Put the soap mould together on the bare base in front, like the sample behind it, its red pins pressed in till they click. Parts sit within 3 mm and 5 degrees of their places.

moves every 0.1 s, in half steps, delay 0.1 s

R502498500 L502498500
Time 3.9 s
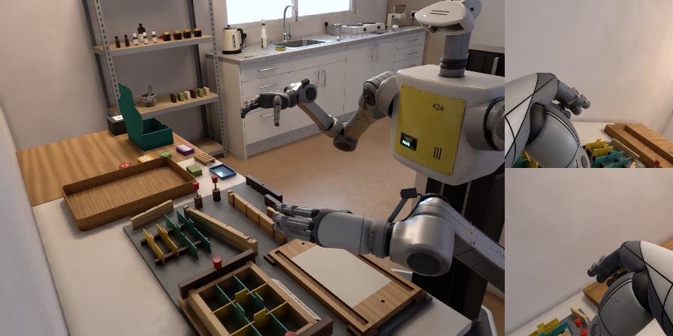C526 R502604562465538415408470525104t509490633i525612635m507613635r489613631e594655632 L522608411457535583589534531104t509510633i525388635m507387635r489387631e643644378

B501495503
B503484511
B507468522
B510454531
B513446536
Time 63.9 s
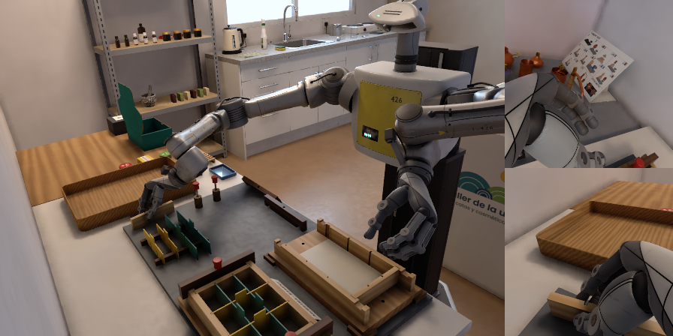C526 R408658500460582459429500570011t516535634i525561636m507562636r489561632e477606584 L553609390424558469462499592030t515472634i525426635m507426636r488426632e651550394

Rt502514496i499496498m499496498
Rt501512497i499494498
R500494500t501511497m500496498r500498499
R500488500t501511497
R502478500t501511497
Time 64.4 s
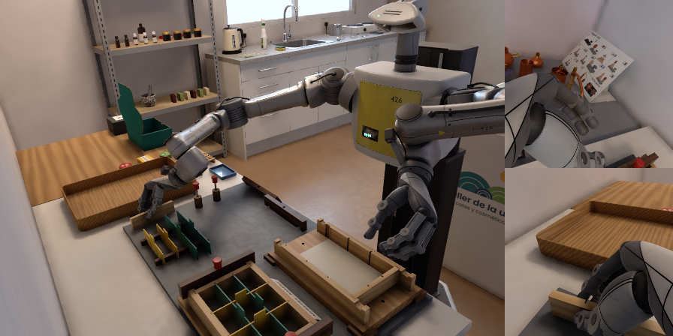C526 R408658500460582459429500570008t516538634i525562635m506561635r489560631e476606583 L553609390424558469462499592030t515472634i525426635m507426636r488426632e651550394

R502472502t501511497
R502474502t501511497
R502486502t500511497
Rt500511497r500499500
Rt500511497
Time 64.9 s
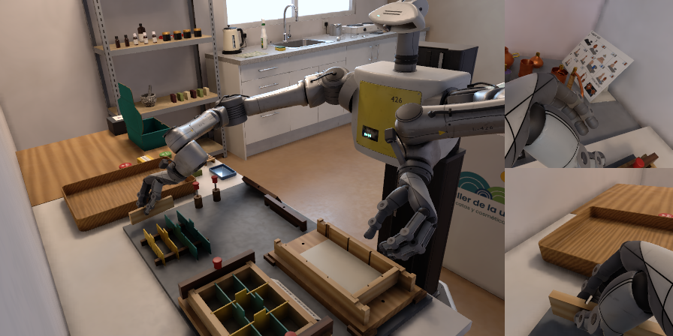C526 R408654500460582459429500570008t516538634i525562635m506561635r489560631e476604584 L553609390424558469462499592030t515472634i525426635m507426636r488426632e651550394

Rt500511497
R504484500t500511497r500498499
R508464499500496500500t500511497
R521444490500488500500t500511496
R543436478500476500500t500511496
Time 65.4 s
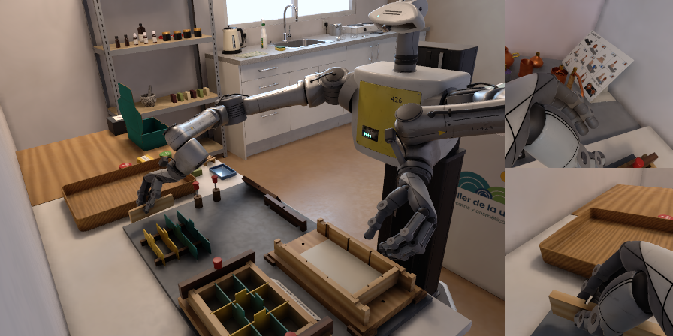C526 R410648499461582458427500568008t516538634i525562635m506561635r489559631e476601585 L553609390424558469462499592030t515472634i525426635m507426636r488426632e651550394

R559444472500468500500t500511496
R566460469500462500500t500511497
R566476467500462502500t500511497
R566486467500462502500t500511497
R568494465500460500500t500511497
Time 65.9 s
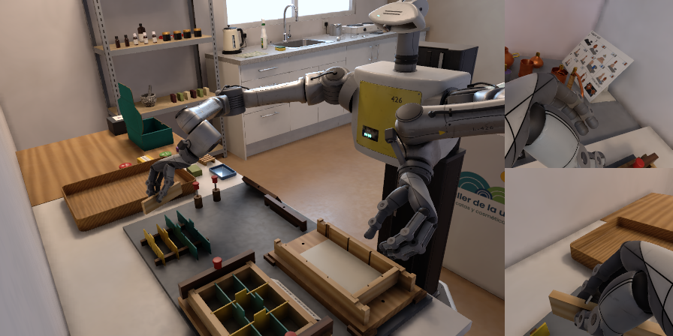C526 R424639491473582449411499546008t516537634i525562635m506561635r489559631e475596592 L553609390424558469462499592030t515472634i525426635m507426636r488426632e651550394

R568496467500460500500t500511497
R566498467500462500500t500511497r500499500
R566500467500462500500t499511497
R566498465500462500500t499511497
R566498465500460500500t499511497r500498499
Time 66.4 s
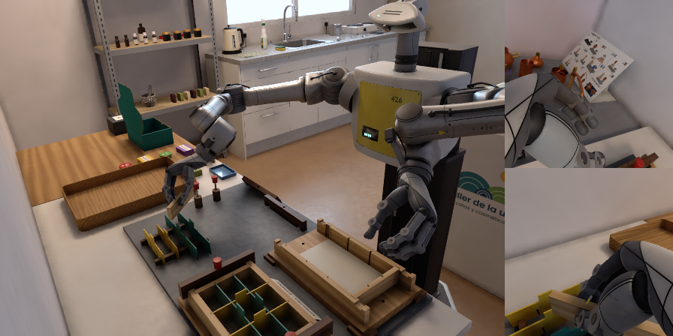C526 R444638481493582443400498510008t516537634i525562635m506561635r489560632e476596595 L553609390424558469462499592030t515472634i525426635m507426636r488426632e651550394

R566498465500460500500t499511497
R566498467500462500500t499511497
R566498465498462500500t499511496
R566498465498462500500t499511496
R566500465500462500500t499511496
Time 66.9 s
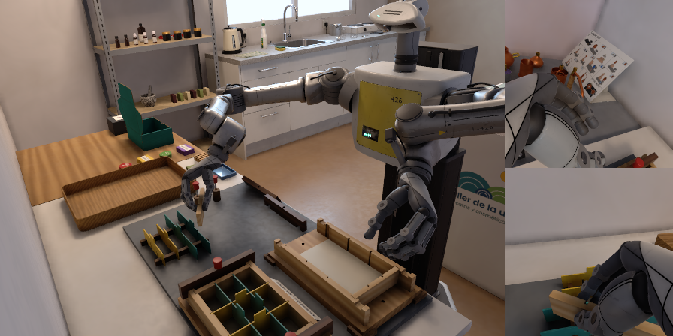C526 R459638472510582444402497479008t516537634i525562635m506561635r489559631e476596594 L553609390424558469462499592030t515472634i525426635m507426636r488426632e651550394

R566502463500460502500t499511497r500499500
R566510463498460502500t499511497
R564522465498462500500t499511497
R562540466498464500500t499511497r500498499
R556562470498468500500t499511497
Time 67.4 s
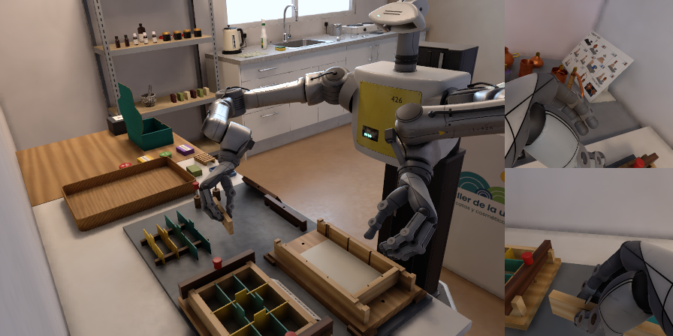C526 R477642463527582450415496448008t516537634i525562635m506561635r489560632e476600588 L553609390424558469462499592030t515472634i525426635m507426636r488426632e651550394

R538570480500478500500t499511497
R519564492500488500500t498511496
R506548501t498511496
R502532504t498511496
R500516502t498511497
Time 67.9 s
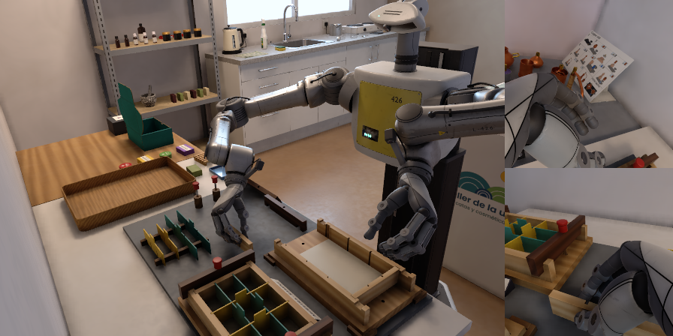C526 R484657460534582454423496436008t516537634i525562635m506561635r488559631e477608586 L553609390424558469462499592030t515472634i525426635m507426636r488426632e651550394

Rt498511497m500497499r500499500
Rt498511497
R502498502t498511497
Rt498511497r500498499
Rt499506498i500497499m500498499r500499500
Rt500500499i500499500m500499500r500501500
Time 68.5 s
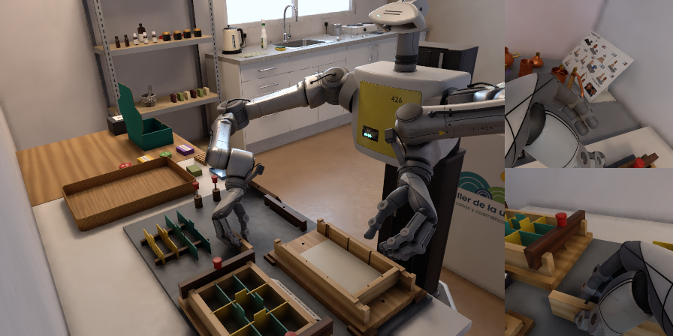C526 R484658460534582454423496436008t516537634i525562635m507561636r488559632e477608585 L553609390424558469462499592030t515472634i525426635m507426636r488426632e651550394

Rt500499500i500501500m500501500
Rr500501500
Rt500499500i500502500m500502500r500501500
Rm500502500r500502500
Rt499496500i500505500m500505500r500505500
